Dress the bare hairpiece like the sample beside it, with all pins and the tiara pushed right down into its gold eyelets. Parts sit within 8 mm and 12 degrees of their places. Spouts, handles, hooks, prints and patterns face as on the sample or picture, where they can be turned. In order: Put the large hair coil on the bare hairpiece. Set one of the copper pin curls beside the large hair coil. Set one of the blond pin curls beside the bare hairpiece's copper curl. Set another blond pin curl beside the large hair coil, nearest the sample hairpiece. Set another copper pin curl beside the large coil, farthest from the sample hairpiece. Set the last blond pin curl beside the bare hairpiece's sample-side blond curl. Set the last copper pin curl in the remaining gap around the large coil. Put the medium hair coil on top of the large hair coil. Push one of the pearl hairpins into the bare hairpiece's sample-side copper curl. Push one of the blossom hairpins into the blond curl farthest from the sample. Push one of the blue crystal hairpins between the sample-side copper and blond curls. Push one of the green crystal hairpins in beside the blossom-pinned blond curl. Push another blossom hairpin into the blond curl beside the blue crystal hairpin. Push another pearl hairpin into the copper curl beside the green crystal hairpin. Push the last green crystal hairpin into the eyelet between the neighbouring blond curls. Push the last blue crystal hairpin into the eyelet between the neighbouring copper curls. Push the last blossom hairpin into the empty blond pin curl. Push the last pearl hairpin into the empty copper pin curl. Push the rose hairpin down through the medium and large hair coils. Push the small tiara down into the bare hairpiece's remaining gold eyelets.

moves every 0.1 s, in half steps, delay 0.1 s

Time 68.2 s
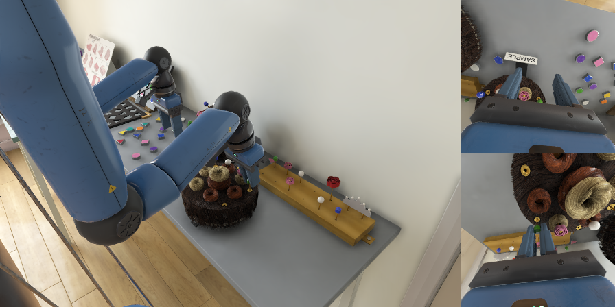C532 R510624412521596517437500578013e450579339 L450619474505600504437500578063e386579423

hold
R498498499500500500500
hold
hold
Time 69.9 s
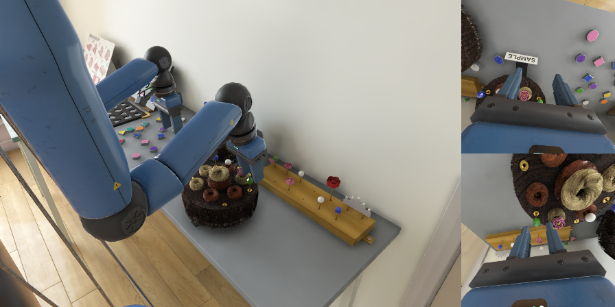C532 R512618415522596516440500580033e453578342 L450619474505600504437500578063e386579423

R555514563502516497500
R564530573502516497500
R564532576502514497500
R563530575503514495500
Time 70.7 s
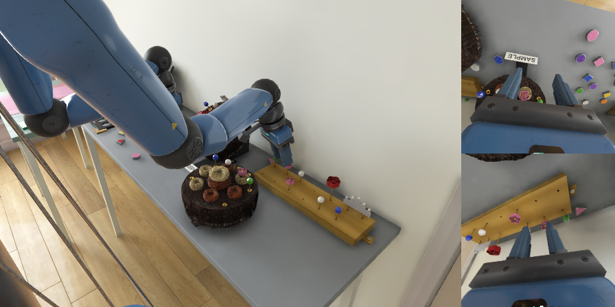C532 R537629444530595513459501591033e472567369 L450619474505600504437500578063e386579423

R524540526502508497500
R507540509
R502532501
R499520497
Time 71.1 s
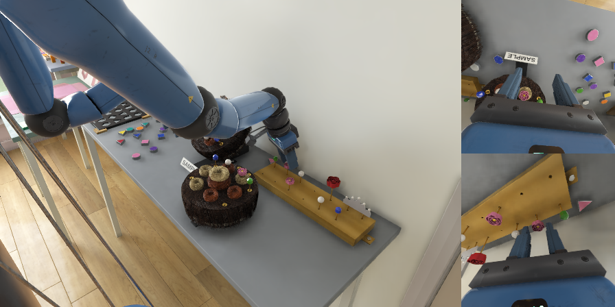C532 R542638449532594512464501593033e479557380 L450619474505600504437500578063e386579423

hold
hold
R500500500502502501481
hold
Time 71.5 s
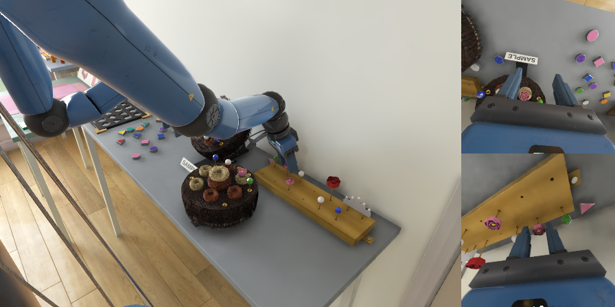C532 R542639449532594512464500593033e479557380 L450619474505600504437500578063e386579423

R500500500500500500500
hold
R498498499
hold
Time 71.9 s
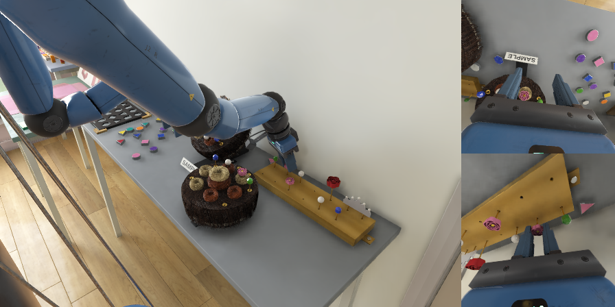C532 R542639449532594512464500593022e479557380 L450619474505600504437500578063e386579423

hold
R500486500
R500468500
R496446500
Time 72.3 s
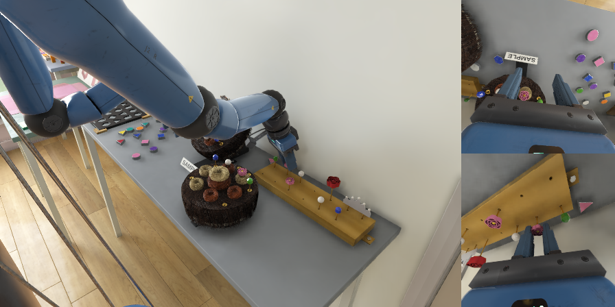C532 R542636449532594512464500593022e478559379 L450619474505600504437500578063e386579423

R489432496
R464428490
R434434482
R413444474
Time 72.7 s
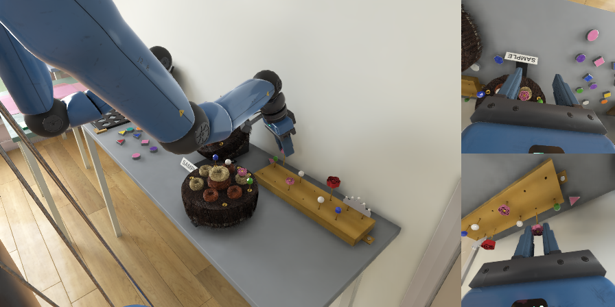C532 R534621447532594513464500593022e471565372 L450619474505600504437500578063e386579423

R404454470
R401460471
R401462471
R401464471
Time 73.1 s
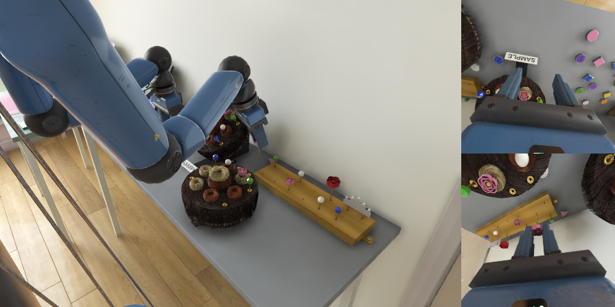C532 R515612441532594513464500593022e462571365 L450619474505600504437500578063e386579423

R401464471
R400462473
R400466473
R410492474
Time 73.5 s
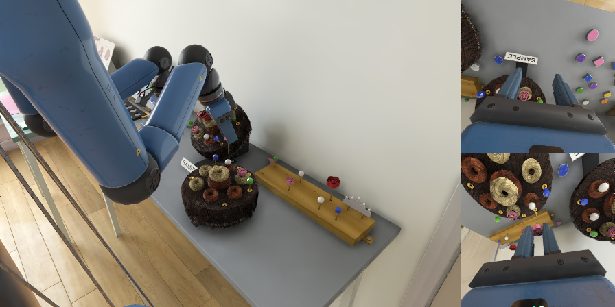C532 R494604435532594513464500593022e453575357 L450619474505600504437500578063e386579423

R423526477
R453542486
R480540495
R496526500
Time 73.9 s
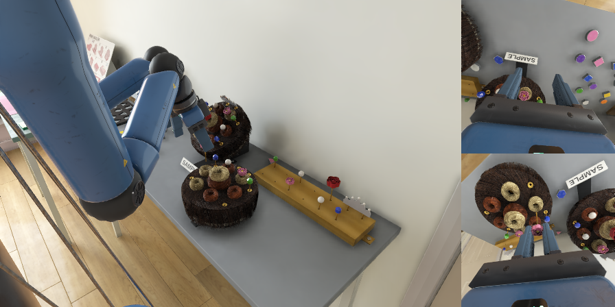C532 R480610431532594512464500593022e448578349 L450619474505600504437500578063e386579423

hold
hold
hold
hold
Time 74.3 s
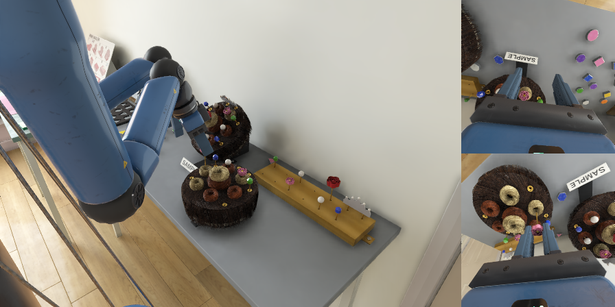C532 R480611431532594512464500593022e448578348 L450619474505600504437500578063e386579423

hold
R501510498
R501524498
R501534498
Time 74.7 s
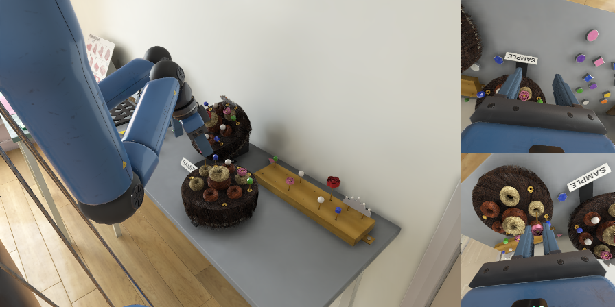C532 R480614431532594512464500593022e448578348 L450619474505600504437500578063e386579423

R501538498
R498538499
R498536499
R498532499
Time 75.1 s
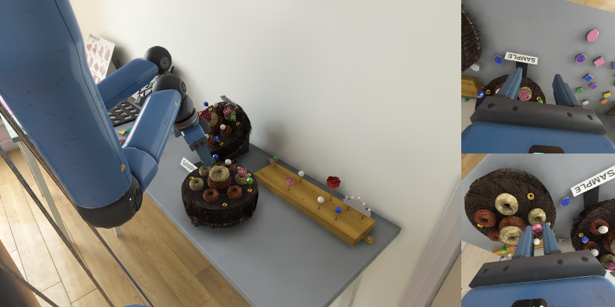C532 R480622431532594512464500593022e448578346 L450619474505600504437500578063e386579423

R500526500
R500514500
hold
R501506498
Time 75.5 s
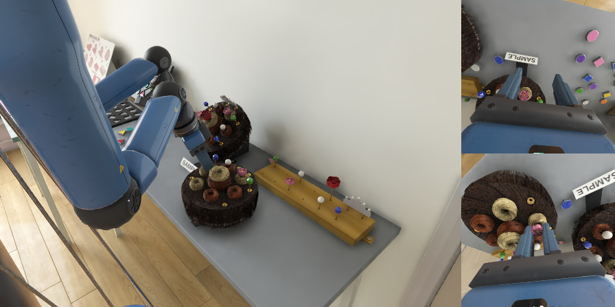C532 R480624431533594513464500593022e447578346 L450619474505600504437500578063e386579423

R501500498
hold
R500498500
hold
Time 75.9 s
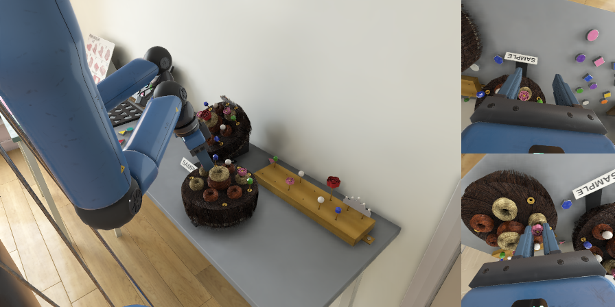C532 R480624431532594512464500593022e447578346 L450619474505600504437500578063e386579423

hold
hold
R500498500500500500513
hold
hold
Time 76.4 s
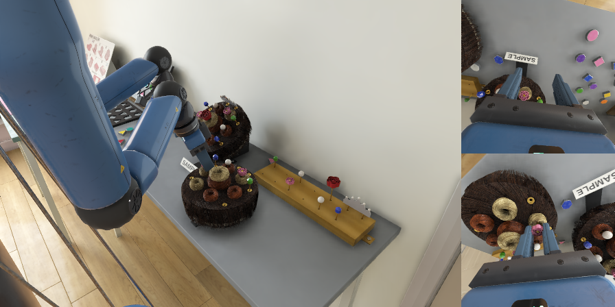C532 R480624431532594512464500593024e447578346 L450619474505600504437500578063e386579423

hold
R498498499
R500488500
R503472499
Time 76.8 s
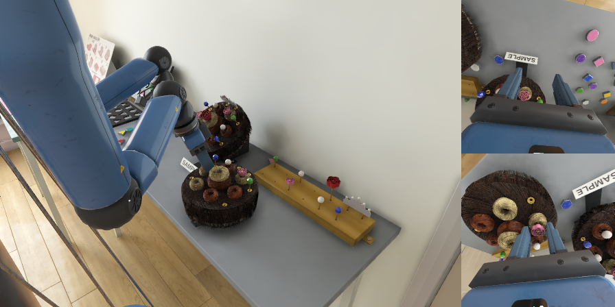C532 R480623431532594512464500593035e447578346 L450619474505600504437500578063e386579423

R511456497499496502500
R526450492499492502500
R559468484499490502500
R586494477498490503500
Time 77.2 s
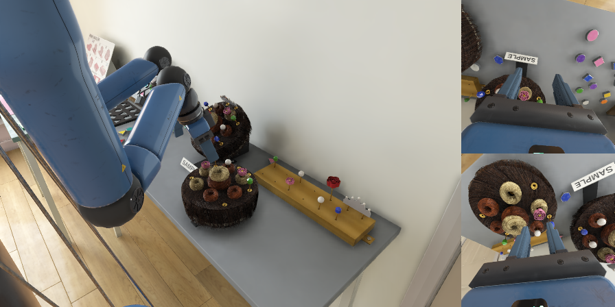C532 R486614429530594514459500591035e449578346 L450619474505600504437500578063e386579423

R598510472498490503500
R600516473499490502500
R598516472499492502500
R598516472499492502500
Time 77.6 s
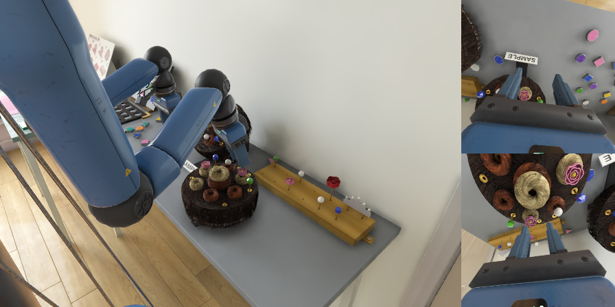C532 R508617423526595515453500588035e454578347 L450619474505600504437500578063e386579423

R597516474500490500500
R598516472498490499500
R598516472497492501500
R597516474499492502500
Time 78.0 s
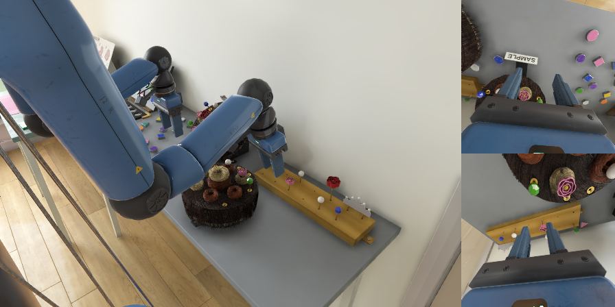C532 R530621417524596515447500585035e462576350 L450619474505600504437500578063e386579423

R598518472499490502500
R595520473499490502500
R586532477497490501500
R571546479497490501500
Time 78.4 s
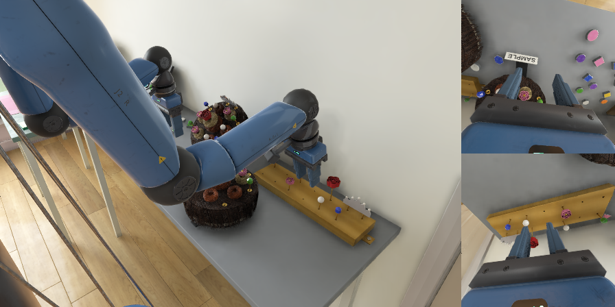C532 R548625412522596516441499581035e471573353 L450619474505600504437500578063e386579423

R542552488499492502500
R515552495
R501542498
R498532499
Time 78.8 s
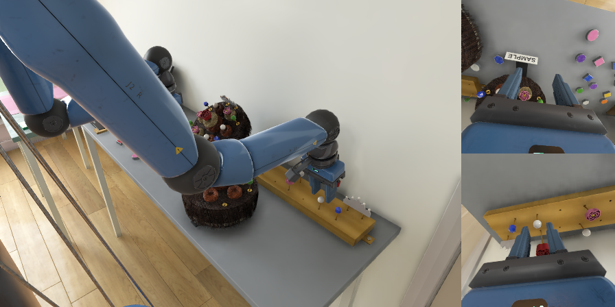C532 R556637410520597516437499578035e479569355 L450619474505600504437500578063e386579423

R499516502
hold
R500500500500498500500
hold
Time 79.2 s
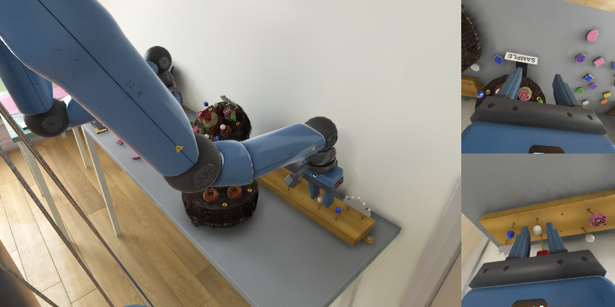C532 R556639410520597517437500578035e480569356 L450619474505600504437500578063e386579423

hold
R500498500500500500475
hold
hold
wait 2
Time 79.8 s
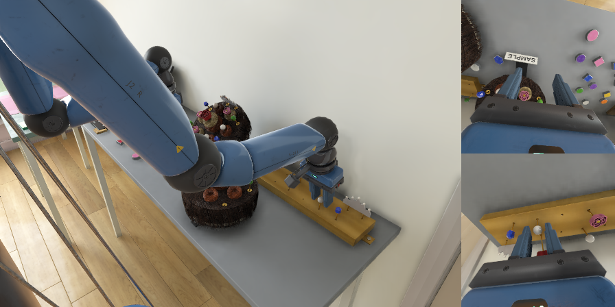C532 R556639410520597517437500577017e480569356 L450619474505600504437500578063e386579423

hold
R498498499
R498486499
R500470500500500500495
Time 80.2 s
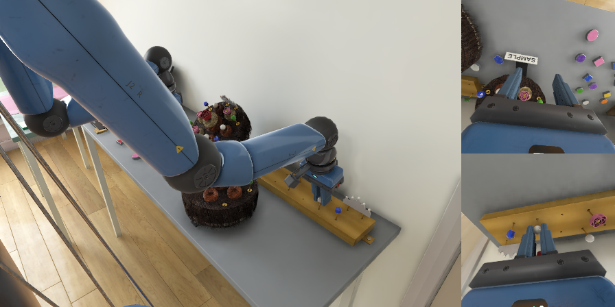C532 R556638410520597517437500577015e480569355 L450619474505600504437500578063e386579423

R497452501
R491438499
R468430499
R443432498
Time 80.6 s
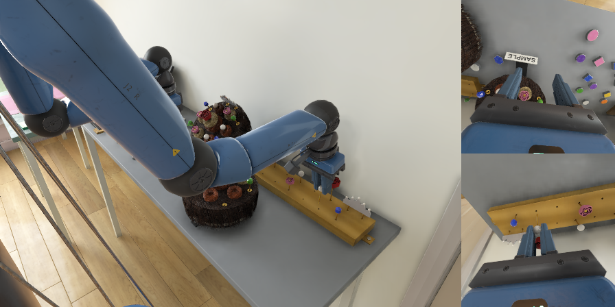C532 R553625410520597517437500577015e476571354 L450619474505600504437500578063e386579423

R421446495
R410460495
R404466496
R404468496
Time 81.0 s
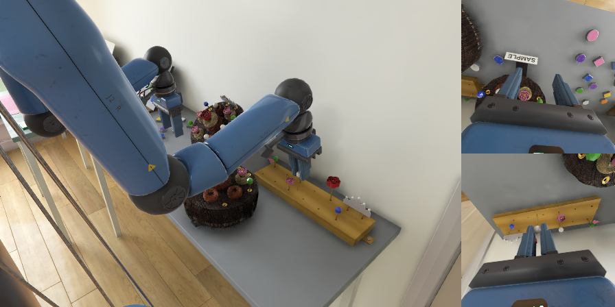C532 R535615409520597517437500577015e464576348 L450619474505600504437500578063e386579423

R404468496
R404468496
R406466497500500500500
R406470497
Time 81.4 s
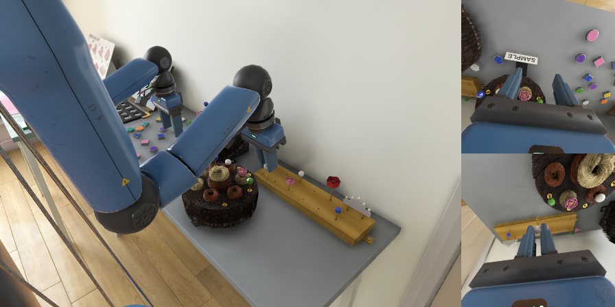C532 R514608408520596517437500577015e453578341 L450619474505600504437500578063e386579423

R416492496
R429514497
R459528499
R484530500
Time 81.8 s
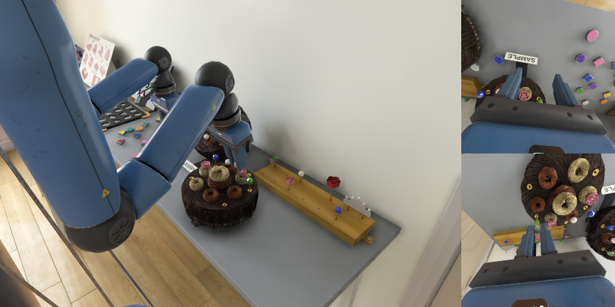C532 R499609407521596516437500578015e447579335 L450619474505600504437500578063e386579423

R496520500
hold
hold
hold
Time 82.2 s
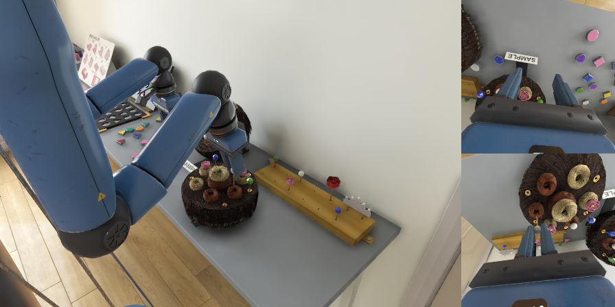C532 R499611407520597517437500577015e446579334 L450619474505600504437500578063e386579423

hold
hold
R503510499
R504524500
R503534499
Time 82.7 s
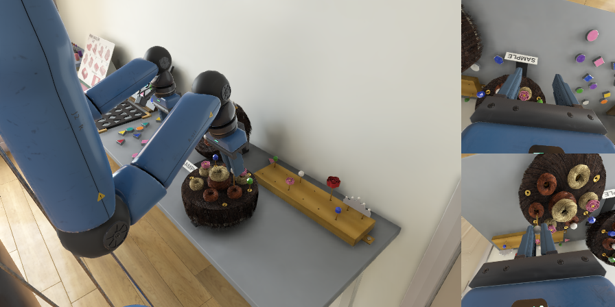C532 R499613407520597516437500577015e446579333 L450619474505600504437500578063e386579423

R501538498
R498540499
R498536499
R498532499
